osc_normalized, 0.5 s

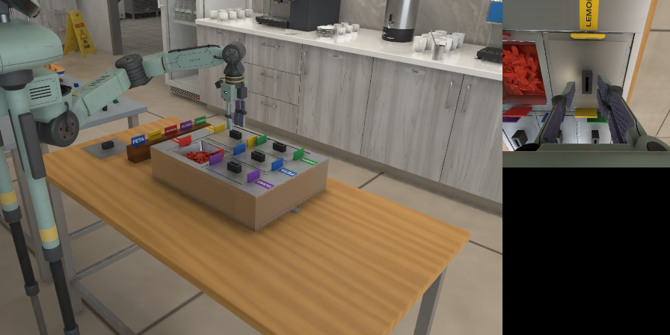R 782 -194 178, 1 -1 -100, 100 2 1, 38. Base. Camera -286 -1261 750, 66 61 -44, 68 -73 2

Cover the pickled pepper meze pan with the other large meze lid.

[-0.283, 0.541, 0.100, 0.004, 0.000, 0.458, 0.37, 0.000, 0.000, 0.000]
